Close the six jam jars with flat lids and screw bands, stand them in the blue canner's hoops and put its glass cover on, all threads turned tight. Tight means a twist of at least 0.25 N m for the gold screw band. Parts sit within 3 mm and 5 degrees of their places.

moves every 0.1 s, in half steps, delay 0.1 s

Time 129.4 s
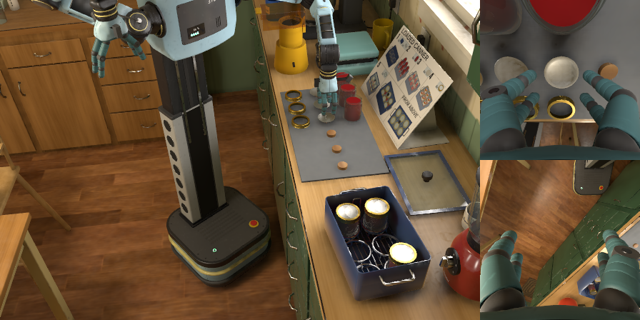C540 R399669563500600500578500563112t519434631i519566631m481566631r481434631e345634613 L559776645500600500505500400061t519538631i519461631m481461631r481538631e553696717

hold
hold
L500518500t500506500i500495500m500495500r500506500
L500536498
L500548498
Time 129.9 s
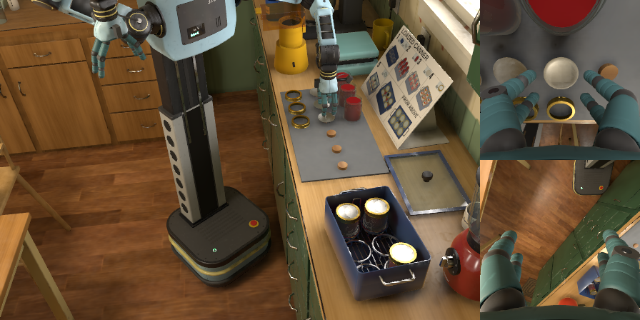C540 R399669563500600500578500563112t519434631i519566631m481566631r481434631e345634613 L559777645500600500505500400065t519541631i519459631m481460631r481540631e553696717

L500546498
L500540500
L498534500
L498522502
hold
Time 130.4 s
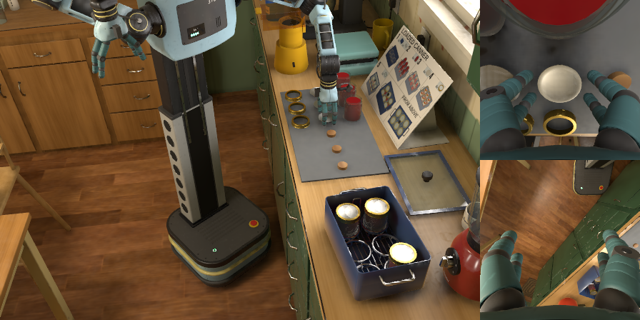C540 R399669563500600500578500563112t519434631i519566631m481566631r481434631e345634613 L559786644500600500505500400071t519544631i519456631m481457631r481544631e552700714

hold
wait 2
Lt500487500i500512500m500512500r500487500
L500498502
Lt500488500i500512500m500512500r500487500
Lt500497500i500505500m500505500r500495500
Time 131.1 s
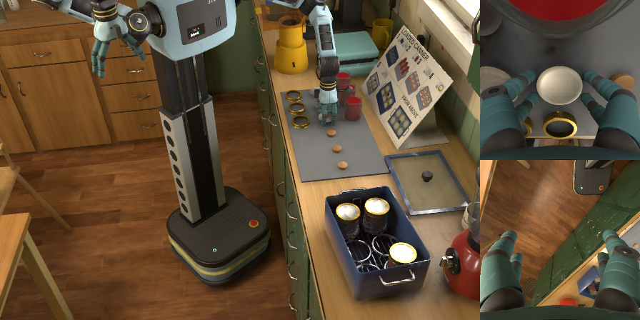C540 R399669563500600500578500563112t519434631i519566631m481566631r481434631e345634613 L559787645500600500505500400056t519535631i519463631m481463631r481537631e552701714

Lt500498500i500504500m500505500r500496500
hold
L500484500
L500456500
L500416502500498500500
L500382502500494500500
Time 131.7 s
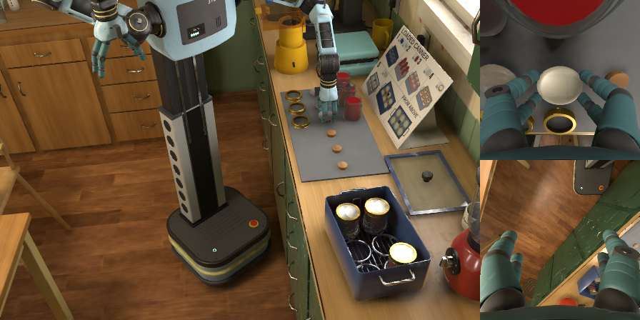C540 R399669563500600500578500563112t519434631i519566631m481566631r481434631e345634613 L559783644500600500505500400051t519533631i519466631m481466631r481534631e553700715

L512378503500470500500
L538398505500434500500
L562434507500400502500
L576468508500382502500
L582492506500378502500
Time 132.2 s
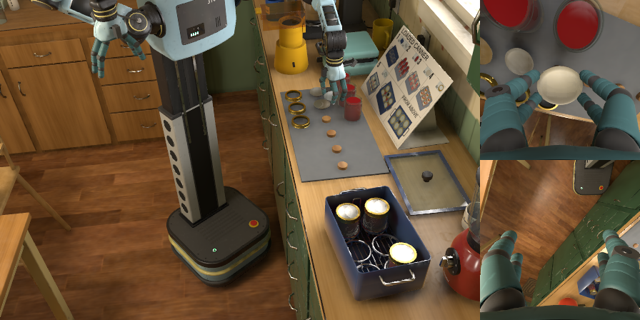C540 R399669563500600500578500563112t519434631i519566631m481566631r481434631e345634613 L566763645500600499544499410051t519533631i519466631m481466631r481534631e554692719

L580506508500382500500
L574510507500398500500
L564508507500422498500
L546506505500450498500
L526502504500474498500
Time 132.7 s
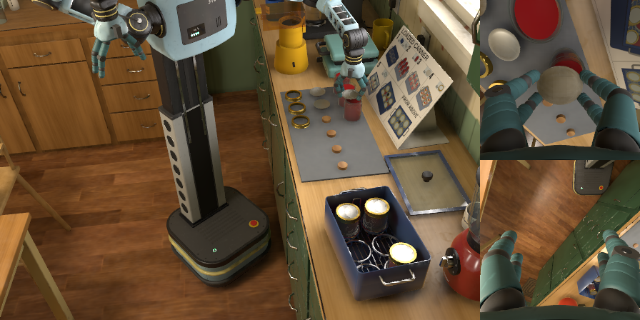C540 R400669563500600500578500563112t519434631i519566631m481566631r481434631e345634613 L582764646500600500594500465051t519533631i519466631m481466631r481534631e555693717

L510500503
hold
hold
hold
L496512500e502498494
L496524500
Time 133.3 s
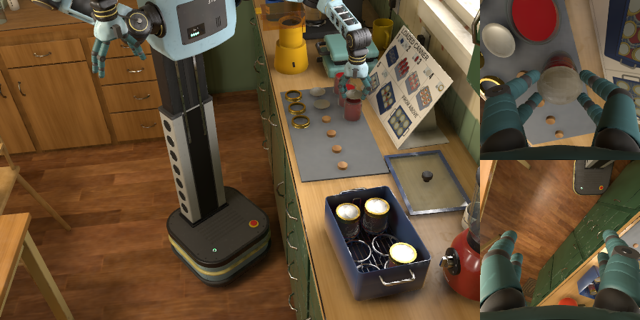C540 R399669563500600500578500563112t519434631i519566631m481566631r481434631e345634613 L584764646500600500596500472051t519533631i519466631m481466631r481534631e555694716

L496526500
L496522500
hold
hold
hold
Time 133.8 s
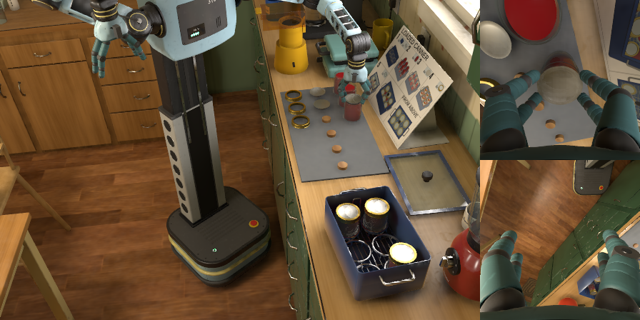C540 R400669563500600500578500563112t519434631i519566631m481566631r481434631e345634613 L584769646500600500596500472051t519533631i519466631m481466631r481534631e555695714

hold
Lt500499500i500502500m500502500r500498500
Lt500499500i500499500m500499500r500499500
Lt500502500i500498500m500498500r500502500
Lt500505500i500496500m500496500r500504500
Lt500512500i500490500m500490500r500511500
Lt500512500i500489500m500489500r500511500
Lt500508500i500492500m500492500
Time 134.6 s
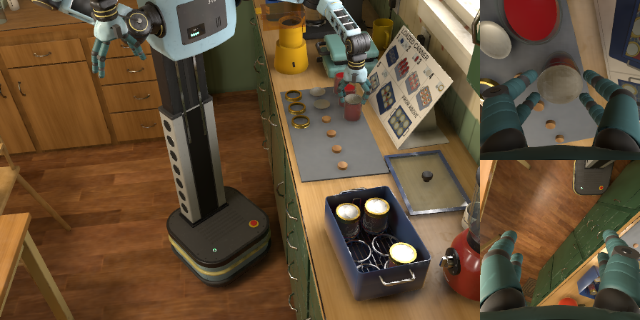C540 R399669563500600500578500563112t519434631i519566631m481566631r481434631e345634613 L584769646500600500596500472065t519541631i519460632m481460632r481540631e555695715

hold
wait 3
L500498502t499500500
L496484502
L490458501500498500500
L462444499500496500500
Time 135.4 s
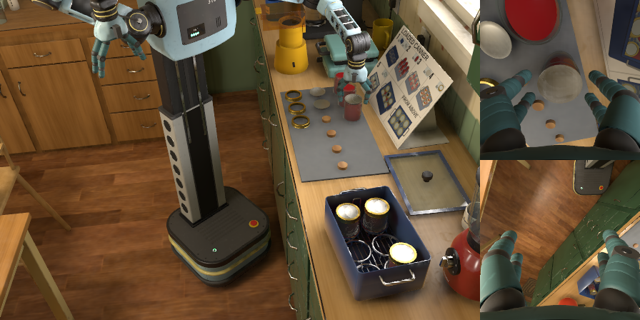C540 R400669563500600500578500563112t519434631i519566631m481566631r481434631e345634613 L584767646500600500596500472076t518546631i519454631m481454632r481546631e555694715

L418450496500492500500
L376472495502490500500
L352496493502488502500
L342516494502486502500
L342528492500486502500
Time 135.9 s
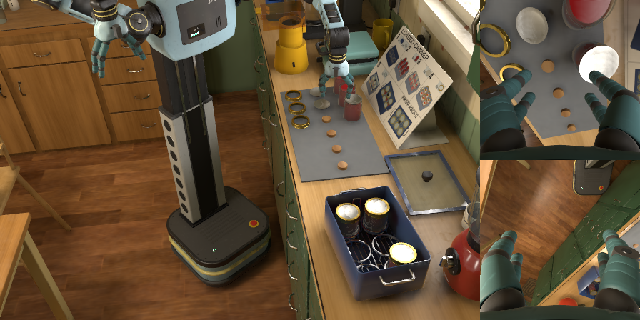C540 R399669563500600500578500563112t519434631i519566631m481566631r481434631e345634613 L560761645501600500598499479076t518546631i519454631m481454632r481546631e554692719

L352546493500486502500
L370564494500488504500
L402572497500490504500
L438570499500492502500
L470552502
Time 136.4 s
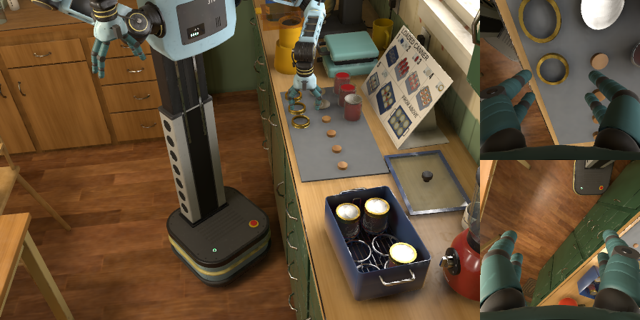C540 R399669563500600500578500563112t519434631i519566631m481566631r481434631e345634612 L535774643500600501599500487076t518546631i519454631m481454632r481546631e552701715

hold
L496510502
hold
hold
hold
L500518502
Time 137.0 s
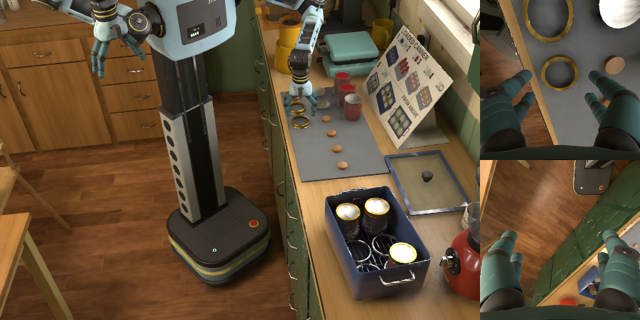C540 R399669563500600500578500563112t519434631i519566631m481566631r481434631e345634613 L534777643500600501599500488076t518546631i519454631m481454632r481546631e551703715

L500536502
L500548504
L500546502498500500500
L500540502
L500532504
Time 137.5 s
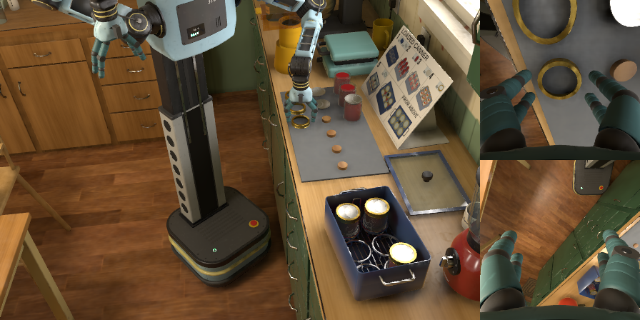C540 R399669563500600500578500563112t519434631i519566631m481566631r481434631e345634613 L534786643500600500599500488076t518546631i519454631m481454632r481546631e550706714

L498520504
hold
hold
hold
Lt500494500i500505500m500505500r500495500
L500498500t500488500i500511500m500511500r500488500
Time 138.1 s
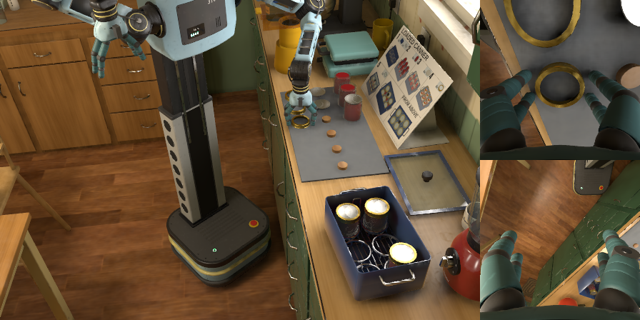C540 R399669563500600500578500563112t519434631i519566631m481566631r481434631e345634612 L534789643500600500599500488076t518546631i519454631m481454632r481546631e549707714

hold
Lt500489500i500511500m500511500r500488500
L500500500t501500500i500500499m500499500r500500499
Lt500492499i500513498m500514498r500487498
Lt500482496i500528493m500528493r500474494
Lt500475493i500538488m500539487r500463488
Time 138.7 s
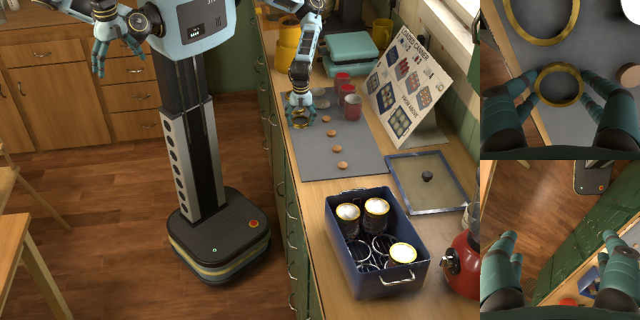C540 R399669563500600500578500563112t519434631i519566631m481566631r481434631e345634612 L534789643500600500599500488055t519535631i519464631m481463631r481536631e549707713

L500494502m500537488
L504476504500498500500
L514452505500494500500r500465489
L540430505500486500500
L568418507500480500500
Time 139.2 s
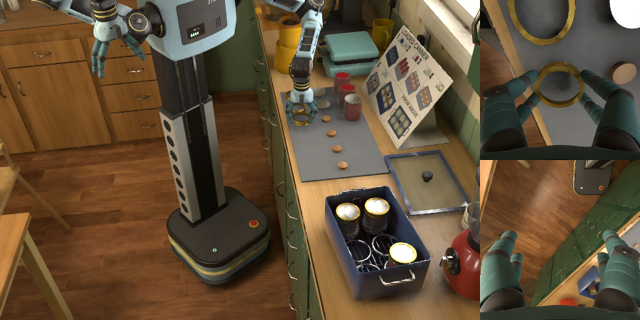C540 R399669563500600500578500563112t519434631i519566631m481566631r481434631e345634613 L536784643500600500600500490053t519534630i519464631m481464631r481534631e550706714

L594416507500472502500
L608420508500468502500e517446519
L616424509500462500500
L620428509500462500500
L622432507500462500500
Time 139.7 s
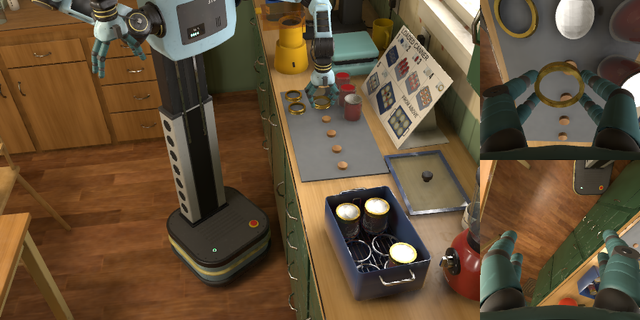C540 R400669563500600500578500563112t519434631i519566631m481566631r481434631e345634612 L559765644500600500599500515053t519534630i519464631m481464631r481534631e554694719

L622440509500464500500
L616466509500468500500
L602494508500474498500
L572522505500482498500
L540534505500488498500
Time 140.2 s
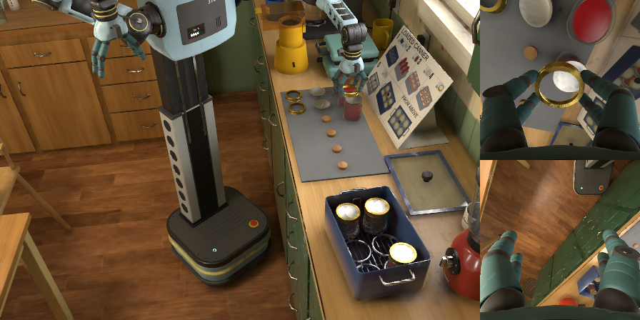C540 R399669563500600500578500563112t519434631i519566631m481566631r481434631e345634613 L581759646499600500593501536053t519534630i519464631m481464631r481534631e555692717

L514528503
L502516502
hold
L498500502500500498500
hold
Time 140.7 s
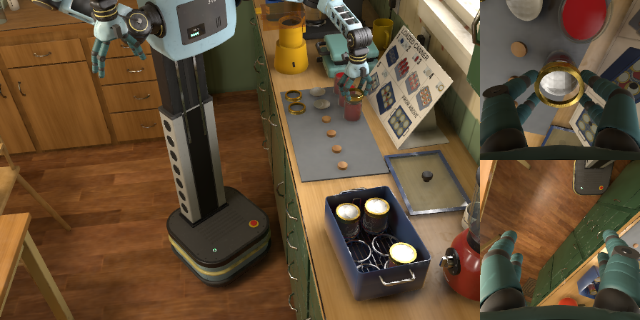C540 R399669563500600500578500563112t519434631i519566631m481566631r481434631e345634613 L584763646499600500592501539053t519534630i519464631m481464631r481534631e555694715

hold
L498502502
L496508502
L496512502t499477494i501536489m501537488r501465489
L496516502i501536489m501537488r501465489
L498518502i501536488m501537488r501465489
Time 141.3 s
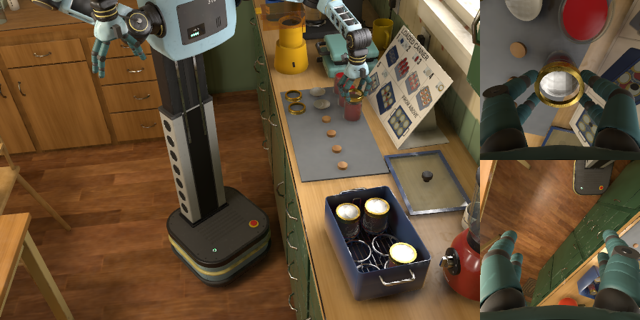C540 R399669563500600500578500563112t519434631i519566631m481566631r481434631e345634613 L584764646500600500592500539053t519534630i519464631m481464631r481534631e555694715

L498520502i501536488m501537488r501465489
L498518502i502536489m502537488r502465489
L498514502i502536489m502537488r502465489
L498512502500522498500i502536488m502536488r502465489
L500512502502562498500i502536488m502536488r502465489
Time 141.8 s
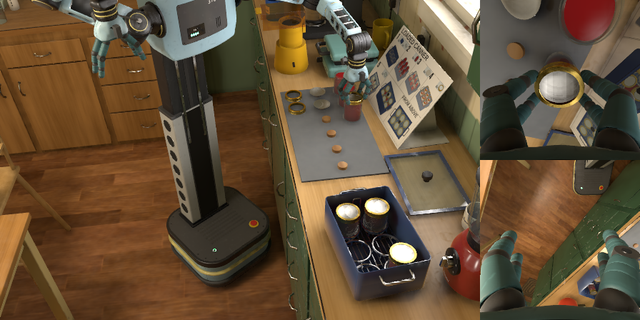C540 R399669563500600500578500563112t519434631i519566631m481566631r481434631e345634613 L584768646500600500592500539053t519534630i519464631m481464631r481534631e554695715

L500510502502600500500i502536489m502536489r502465489
L500510504502622500500i502536489m502536489r502465489
L500508504500630500500i502536489m502536489r502465489
L500508504500632500500i502536489m502536489r502465489
L500508504500630500500i502536489m502536489r502465489
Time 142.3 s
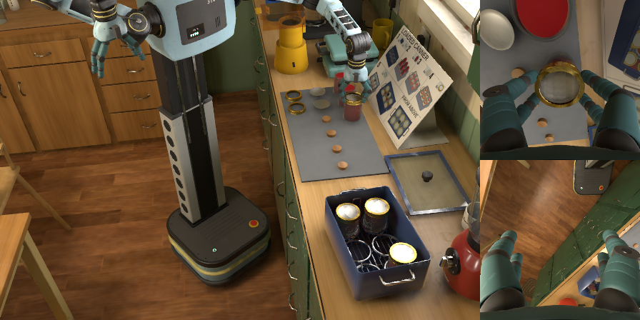C540 R399670563500600500578500563112t519434631i519566631m481566631r481434631e345634612 L584768646500600500594500466053t519534630i519465631m481464631r481535631e555695714

L500508504500630498500i502536489m502536489r502465489
L500508504500630498500i502536489m502536489r502465489
L500508504500630500500i502536489m502536489r502465489
L500508504500630500500i502536489m502536489r502465489
L500508504500630500500i502536489m502536489r502465489
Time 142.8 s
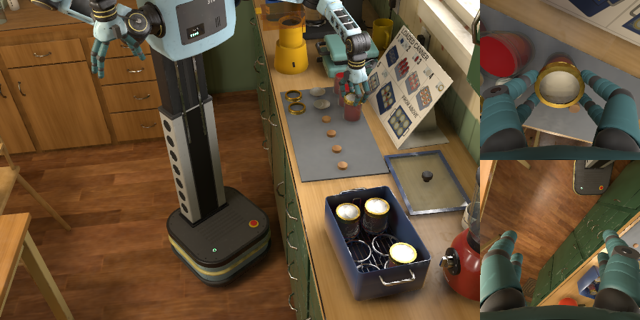C540 R399669563500600500578500563112t519434631i519566631m481566631r481434631e345634612 L584768646500600500536500407053t519534630i519465631m481464631r481535631e555694714

L500506504500632500500i502536489m502536489r502465489
L500508504500632500500i502536489m502536489r502465489
L500508504500630500500i502536489m502536489r502465489
L500508504500630500500i502536489m502536489r502465489
L500506504500630500500i502536489m502536489r502465489
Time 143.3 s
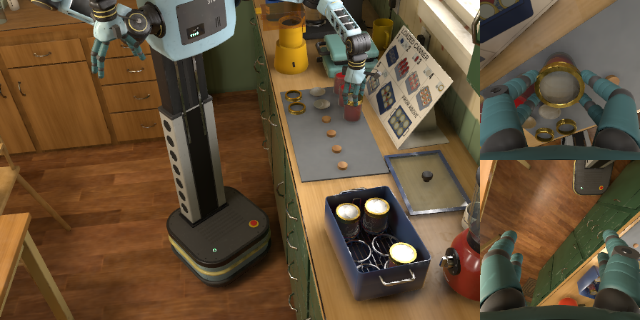C540 R399669563500600500578500563112t519434631i519566631m481566631r481434631e345634612 L584768646500600500438500422053t519534630i519465631m481464631r481535631e555694714

L502508504500630500500i502536489m502536489r502465489
L502508504500630500500i503536489m503536489r503465489
L502508504500630500500i503536489m503536489r503465489
L502506504500630500500i503536489m503536489r503465489
L502508504500630500500i503536489m503536489r503465489
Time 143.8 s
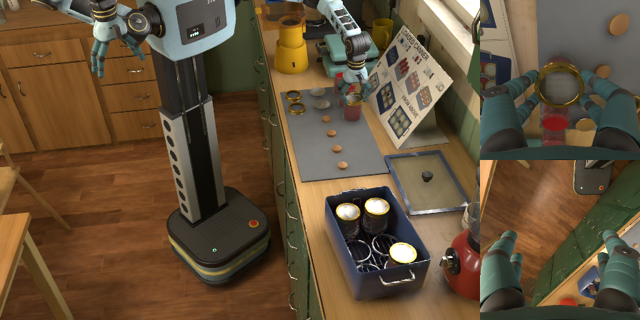C540 R399669563500600500578500563112t519434631i519566631m481566631r481434631e345634612 L584769646501600500400501495053t519534630i519465631m481464631r481535631e555693714

L502508504500632500500i503536489m503536489r503465489
L502508504502632500500i503536489m503536489r503465489
L502508504502608500500i503536489m503536489r503465489
L502506502500566500500i503536489m503536489r503465489
L502506502500530500500i503536489m503536489r503465489
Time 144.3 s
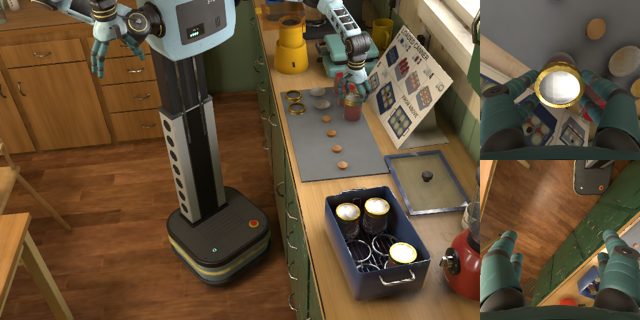C540 R399669563500600500578500563112t519434631i519566631m481566631r481434631e345634612 L584769646501600500437500577053t519534630i519465631m481464631r481535631e555693714

Li503536489m503536489r503465489
Li503536489m503536489r503465489
Li503536489m503536489r503465489
Lt499482496i503528493m503528493r502473493
L500504504t499494499i501510499m501510499r501491499
L500500504t500501500i500499500m500499500r500501500
Lt500503500i500497500m500497500r500503500
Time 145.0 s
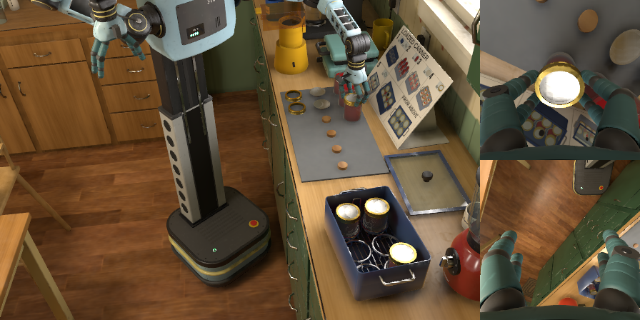C540 R399669563500600500578500563112t519434631i519566631m481566631r481434631e345634612 L584769646501600500447500585054t519535630i519464631m481464631r481535631e556692714

L500500502500494500500t500505500i500495500m500495500r500505500
L500500502500468500500t500510500i500490500m500490500r500510500
L498498500500434500500t499510500i500490500m500492500
L496498500500398500500t499506500i500495500m500496500r500505500
L496498500498374500500t499501500i500499500
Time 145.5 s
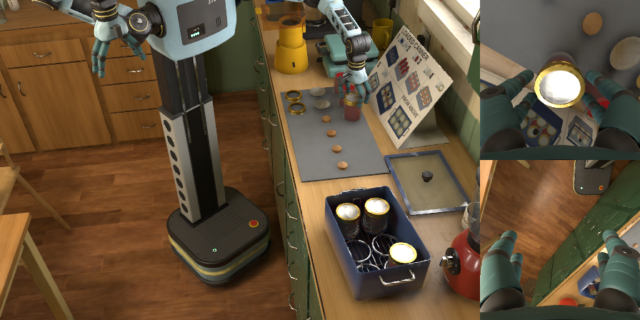C540 R400669563500600500578500563112t519434631i519566631m481566631r481434631e345634613 L584769646500600500435500576073t519544630i519455631m481455631r481544631e555693714

L498498502498362500500
L500498502498358500500t500499501i500501500
L500498502500356500500i500501500
L498498502500356500500
L498498502500356500500
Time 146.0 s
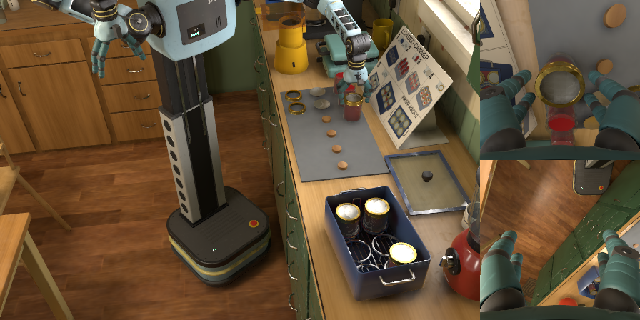C540 R399669563500600500578500563112t519434631i519566631m481566631r481434631e345634613 L584769646500600500403500477075t518545631i519454631m481455631r481545631e555694714

L498498502500356500500
L498498502500356500500
L500498502500356500500
L498500502500356500500
L500500502500356500500
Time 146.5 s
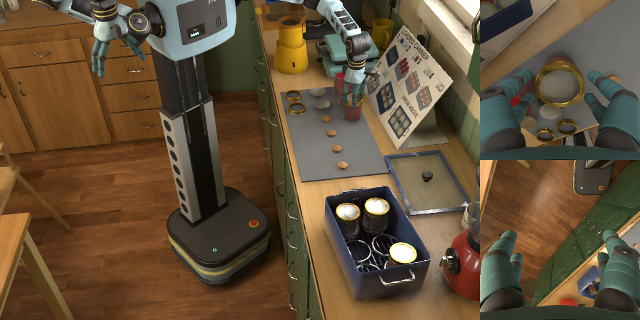C540 R399669563500600500578500563112t519434631i519566631m481566631r481434631e345634613 L584769646500600500462500407075t518545631i519454631m481455631r481545631e555695714

L498500500500356498500e500500498
L498498502500356498500
L498498500500356500500
L498498502500356500500
L500498502500356500500
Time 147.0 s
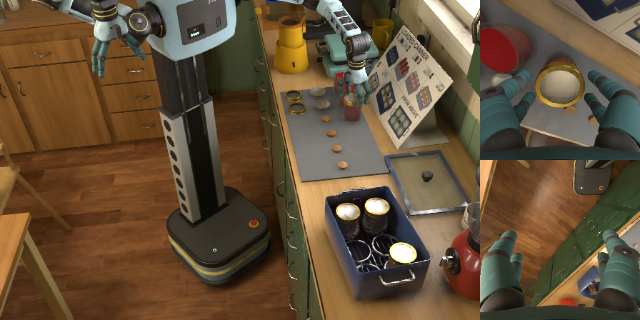C540 R399669563500600500578500563112t519434631i519566631m481566631r481434631e345634613 L584769646500600500570500429075t518545631i519454631m481455631r481545631e554696714

L500498502500356500500
L498498502500356500500
L498500502500360500500
L498500502500380500500
L500498500500406500500
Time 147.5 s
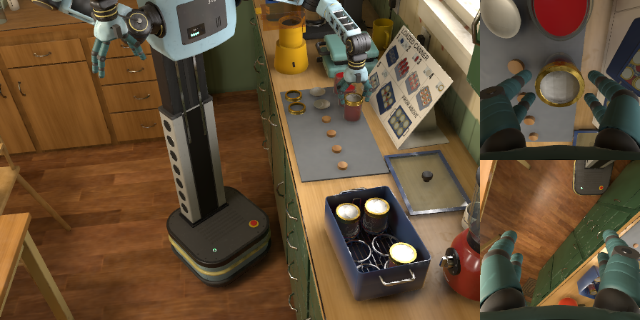C540 R399669563500600500578500563112t519434631i519566631m481566631r481434631e345634613 L584769646500600500599500516075t518545631i519454631m481455631r481545631e554697714

L498498500500442500500
hold
L498500502
hold
hold
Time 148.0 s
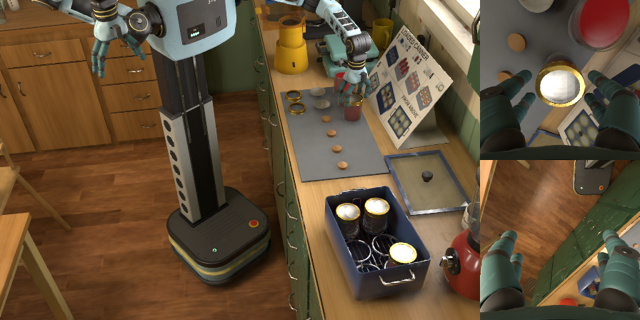C540 R399669563500600500578500563112t519434631i519566631m481566631r481434631e345634613 L584768646500600501583500556075t518545631i519454631m481455631r481545631e554698714

Lt500489500i500513500m500512500r500487500
hold
Lt500489500i500512500m500512500r500488500
Lt500497500i500505500m500505500r500494500
Lt500488498i500520497m500520497r500480497
Lt500479495i500534491m500533491r500467491
L498500502498522500500t500476494i500538489m500537489r500463489
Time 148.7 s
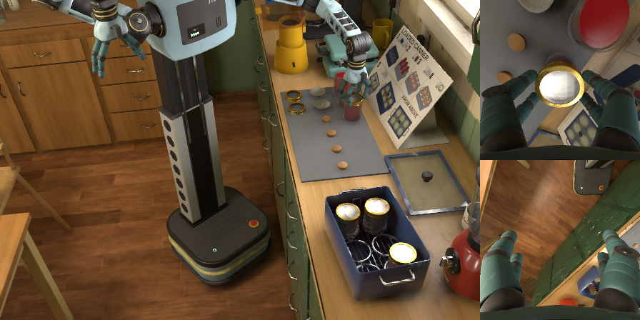C540 R399669563500600500578500563112t519434631i519566631m481566631r481434631e345634613 L584769646500600501583500556058t519537632i519463631m481463631r481537631e554698714

L498500502498560500500
L498502502500598500500t500479495
L498504502500618498500
L498508502500624498500
L498510502500624498500
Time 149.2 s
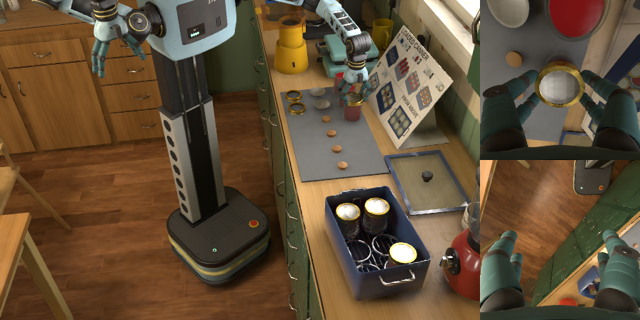C540 R399669563500600500578500563112t519434631i519566631m481566631r481434631e345634613 L584769646500600500600500505055t519535631i519464631m481464631r481536631e554697714

L500512502500624500500
L500514502500626500500
L500516502500626498500
L500516502500626498500
L500516502500626498500
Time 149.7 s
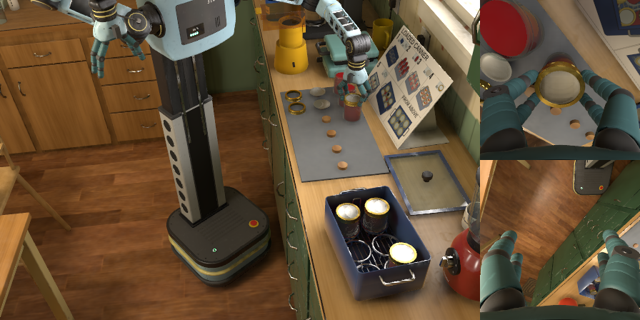C540 R399669563500600500578500563112t519434631i519566631m481566631r481434631e345634612 L584769646500600500571500430055t519535631i519464631m481464631r481536631e554696714

L500516502500626500500
L500516504500626500500
L500516504500624500500
L500516504500602500500
L500514502500564500500
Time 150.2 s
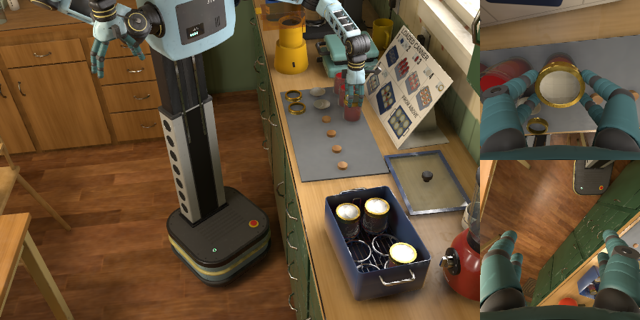C540 R399670563500600500578500563112t519434631i519566631m481566631r481434631e345634612 L584770646500600500487500401055t519535631i519464631m481464631r481536631e554696714

hold
hold
hold
hold
L500518502500516500500
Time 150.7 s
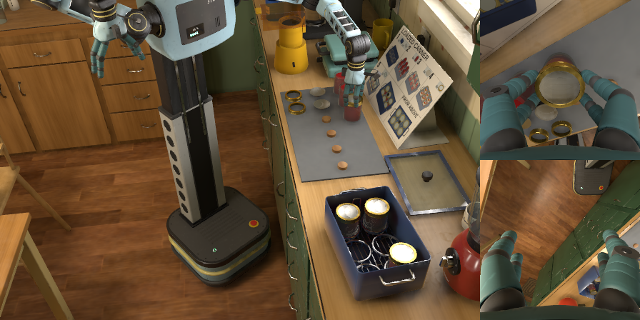C540 R399669563500600500578500563112t519434631i519566631m481566631r481434631e345634612 L584770646500600500460500408055t519535631i519464631m481464631r481536631e555695714

L500522502500544500500
L500524502500572500500
L500526504500588500500
L500528504500592502500
L500528504500592502500
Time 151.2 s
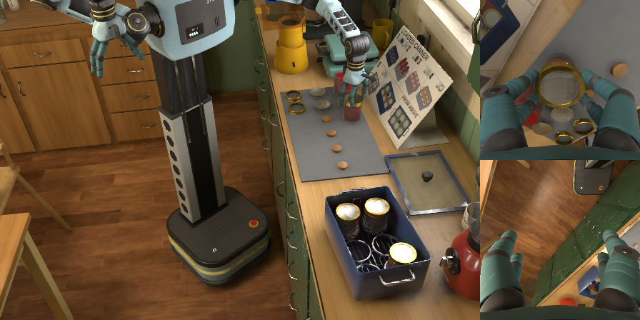C540 R398669563500600500578500563112t519434631i519566631m481566631r481434631e345634612 L584770646501600499427500432055t519535631i519464631m481464631r481535631e555695714

L502528502500592502500
L502530502500594500500
L502528502502594500500
L502530502502594502500
L502530502502594502500
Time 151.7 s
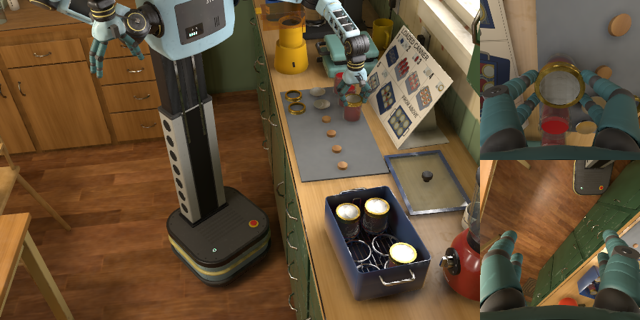C540 R398669563500600500578500563112t519434631i519566631m481566631r481434631e345634612 L583770646501600499400501493055t520534630i519464631m481464631r481536631e555695714

L502530504502594502500
L502530504500584502500
L502530504502566502500
L502530504502548502500
L502530504502538500500
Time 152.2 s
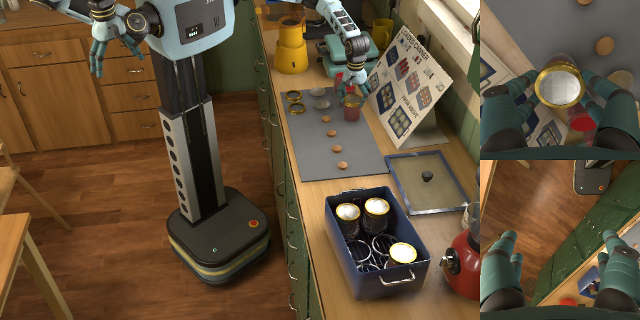C540 R398669563500600500578500563112t519434631i519566631m481566631r481434631e345634612 L583770646500600499413501549055t520535630i519464631m481465631r481536631e555694713

L506504500500488502500
hold
hold
hold
hold
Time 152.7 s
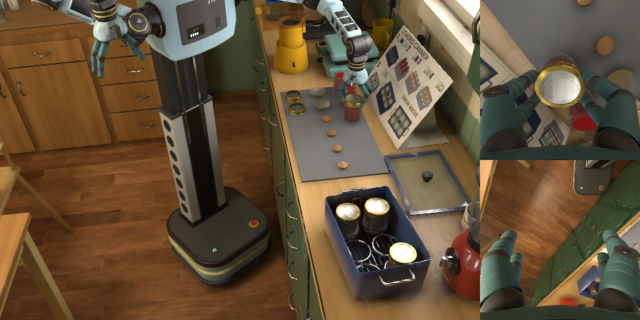C540 R399669563500600500578500563112t519434631i519566631m481566631r481434631e345634612 L584770645500600499412500547055t520535630i519464631m481465631r481536631e555694714

L502474502
L502440504500496498500
L494398506500486496500
L475376510500468494500
L442382520505438488500
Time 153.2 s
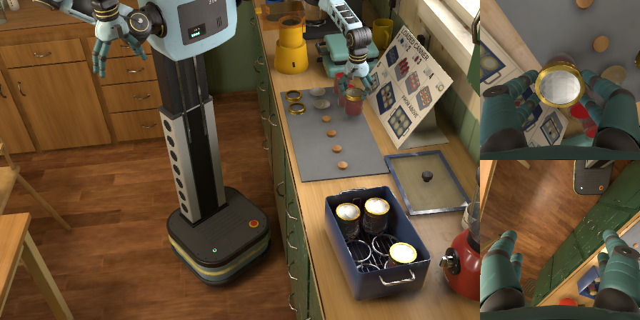C540 R400669563500600500578500563112t519434631i519566631m481566631r481434631e345634612 L584760646501600499410501543055t520535630i519464631m481465631r481536631e555691716

L416406530507410482500
L403434535513392481500
L403454535515384483500
L405464535519382485500
L405470535521382488500
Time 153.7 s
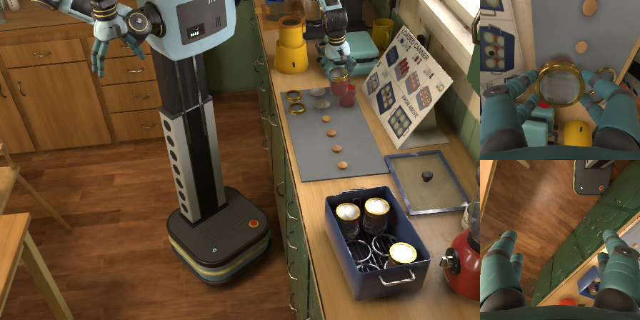C540 R399669563500600500578500563112t519434631i519566631m481566631r481434631e345634613 L567743652510599510403512478055t520535630i519464631m481465631r481536631e555685723

L403472535523388492500
L403472537520398495500
L415474534518422497500
L432478527514446499500
L459486517508470501500
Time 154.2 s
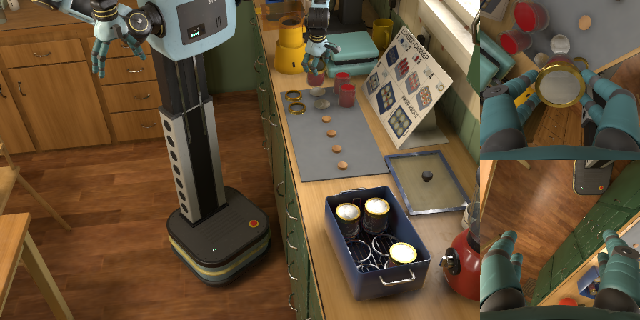C540 R399669563500600500578500563112t519434631i519566631m481566631r481434631e345634613 L547738660501596529444525421055t520535630i519464631m481465631r481536631e555687720

hold
hold
L498496502502498500500
hold
hold
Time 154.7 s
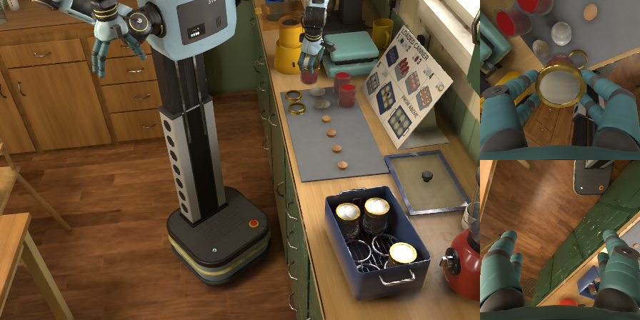C540 R400669563500600500578500563112t519434631i519566631m481566631r481434631e345634613 L545737661498595531449526418055t520535630i519464631m481465631r481536631e555687720

hold
B501499500
B506496500
B513491500
B520486500
B527481500
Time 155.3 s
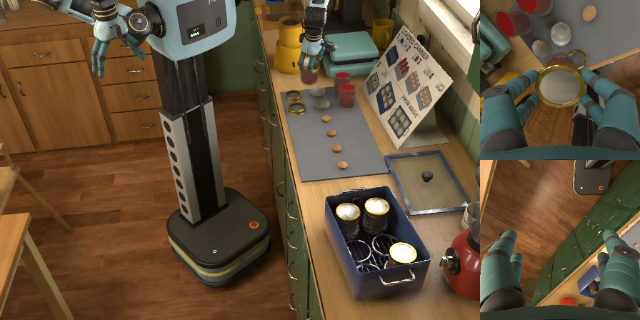C540 R400669561500600500578500563112t519434631i519566631m481566631r481434631e345634609 L545737659498595531449525418055t520535630i519464631m481465631r481536631e556687717

B533477501
B539473501
B544469501
B548466500
B552464500
